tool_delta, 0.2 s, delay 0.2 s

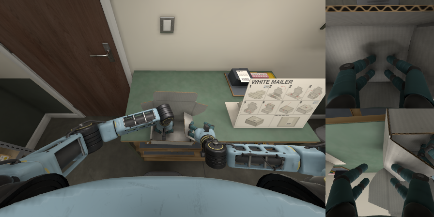R 182 568 244, 4 68 74, -100 0 5, 49, tips 19 -33 131, 19 32 130, -19 33 131, -19 -33 131. L 8 672 273, -1 100 8, -100 -1 6, 21, tips 18 22 130, 19 -16 129, -19 -19 130, -19 19 130. Base. Head 0 58. Camera 1540, 0 85 53, 100 0 0

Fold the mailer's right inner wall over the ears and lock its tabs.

R506525518500534500512t500500500i500512501m500501500r500499500 L501501509501499499505t500500501i500495501m500497500r500503500 B500500500 E500500
